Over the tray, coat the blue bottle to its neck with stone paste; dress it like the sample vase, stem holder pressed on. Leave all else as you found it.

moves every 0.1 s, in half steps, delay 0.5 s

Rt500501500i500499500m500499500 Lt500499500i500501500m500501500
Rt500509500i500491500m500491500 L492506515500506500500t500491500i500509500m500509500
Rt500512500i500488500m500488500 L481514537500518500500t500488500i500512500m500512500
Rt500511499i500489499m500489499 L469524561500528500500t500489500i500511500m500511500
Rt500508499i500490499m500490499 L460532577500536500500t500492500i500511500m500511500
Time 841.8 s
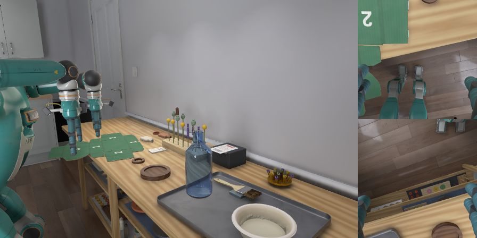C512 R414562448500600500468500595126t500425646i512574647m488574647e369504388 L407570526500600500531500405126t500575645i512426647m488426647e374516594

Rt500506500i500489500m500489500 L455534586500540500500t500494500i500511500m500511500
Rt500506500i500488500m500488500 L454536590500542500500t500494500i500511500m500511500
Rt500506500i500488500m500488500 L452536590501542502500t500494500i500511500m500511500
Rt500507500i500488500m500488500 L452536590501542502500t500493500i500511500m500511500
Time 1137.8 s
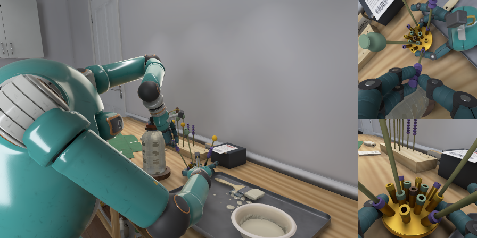C512 R519605489507522597599485496085t500451648i512576646m488529647e493575364 L494572477531588537492541409001t500509645i512490647m488492647e472498527

Li500505498
Lt500499500i500502500m500501500
Lt500501500i500499500m500499500
Lt500502500i500498500m500498500
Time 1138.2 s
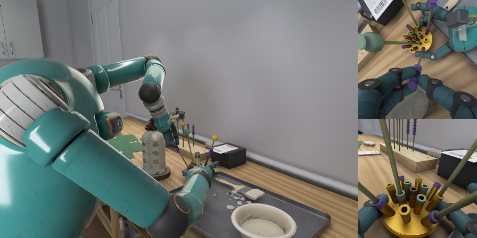C512 R520605489507522597599485496085t500451648i512576646m488529647e493575364 L495573477531588537492541409000t500509645i512490646m488492647e472499527

Lt500503500i500497500m500496500
Lt500504500i500496500m500495500
Lt500507500i500493500m500490500
hold
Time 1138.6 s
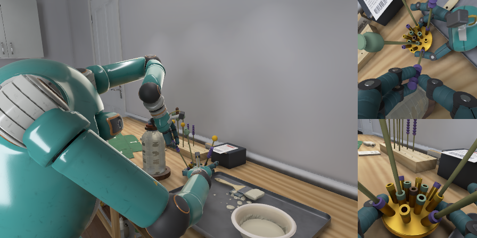C512 R520605489507522597599485496085t500451648i512576646m488529647e493575364 L495573477531588537492541409001t500509645i512490647m488492647e472499527

Li500497500m500495500
Lm500499500
Lt500501500i500501500
hold
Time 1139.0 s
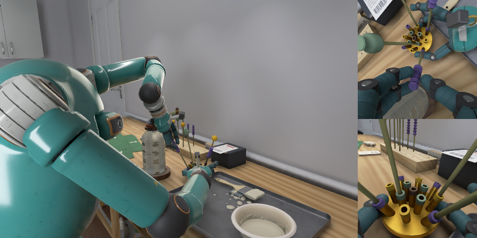C512 R519605489507522597599485496085t500451648i512576646m488529647e493575364 L495573478531588537492541409009t500513645i512486647m488488647e472499527

hold
L489474493e499478496
L479452491e493460494
L486454509
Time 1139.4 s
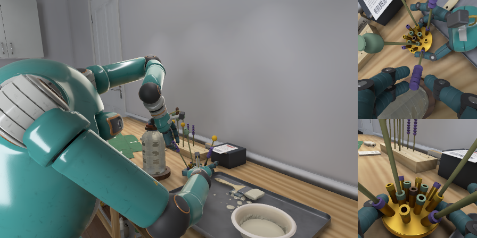C512 R519605489507522597599485496085t500451648i512576646m488529647e493575364 L495573478531588537492541409019t500518645i512482647m488482646e472499527

L499474529
L506496526
L509510514
L512522509
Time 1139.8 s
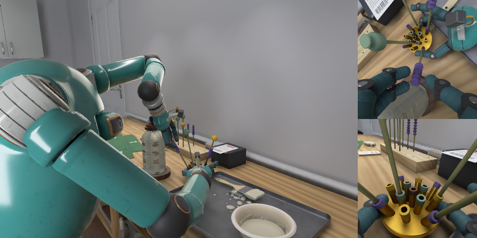C512 R519605489507522597599485496085t500451648i512576646m488529647e493575363 L493570477531588537492541409019t500519645i512483647m488482646e472498527

L516532510
L516534512t500504502
L513532513t500507503
L510524511t500509504
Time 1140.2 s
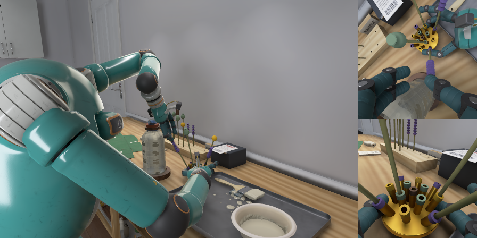C512 R519605489507522597599485496085t500451648i512576646m488529647e493575364 L493565481531588537492541409019t500518645i512483647m488482646e466493531

L509516506t500510505
L505512503t500512505
Lt500513505
Lt500515505
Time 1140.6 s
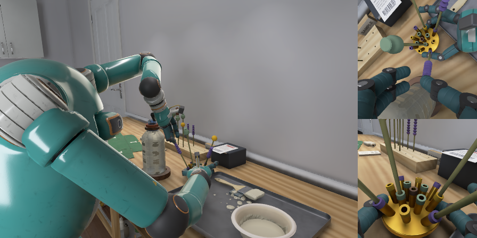C512 R519605489507522597599485496085t500451648i512576646m488529647e493576364 L495570482531588537492541409013t500512643i512483647m488482646e466496532

Lt500516506
Lt500517506
L506516508t500517506
L508520508t500517505
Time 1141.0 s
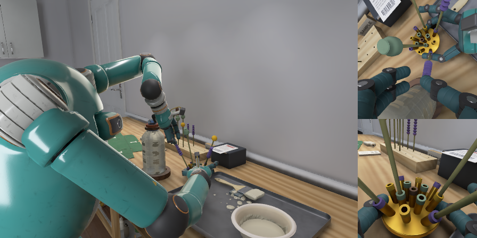C512 R519605489507522597599485496085t500451648i512576646m488529647e493576364 L496571483531588537492541409013t500512643i512483647m488482646e466497532

Lt500518505
Lt500519506
Lt500520506
Lt500520506
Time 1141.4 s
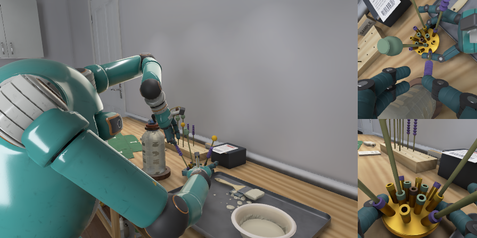C512 R519605489507522597599485496085t500451648i512576646m488529647e493576364 L496570482531588536491541409015t500515644i512483647m488482646e466497532

Lt500524505i500497500m500497500
L501500502t500528504i500494500m500495500
L496480501501498502500t500528504i500495500
L501476533497502505500
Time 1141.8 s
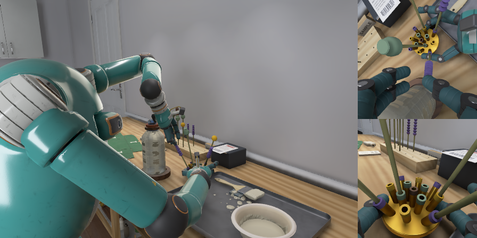C512 R519605489507522597599485496085t500451648i512576646m488530648e493576364 L496571482532588536491541409016t500515644i512483647m488482646e466497532

L506480571491508510500t500491499
L508490596489510514500t500483498
L513496602489512514500t500484498
L517498603489512514500t500491498
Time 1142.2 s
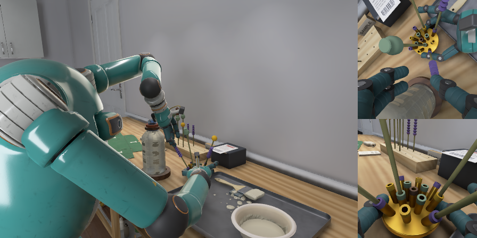C512 R519605489507522597599485496085t500451648i512576646m488529647e493576364 L495569482531588536491540409038t500534648i512479647m488479646e466496532

L519498603489512514500
L517498603489512514500
L517498603489512514500
L517500603489512514500
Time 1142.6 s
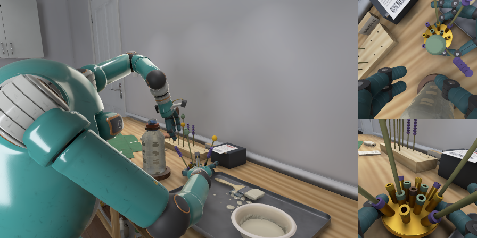C512 R519605489507522597599485496085t500450648i512576646m488529647e493575363 L497566498526592529483534407036t500530647i512477647m488477647e449494543

L517500603489512514500e481498502
L517500603489512514500e498498500
L518498601489512514500
L518500599491512514500
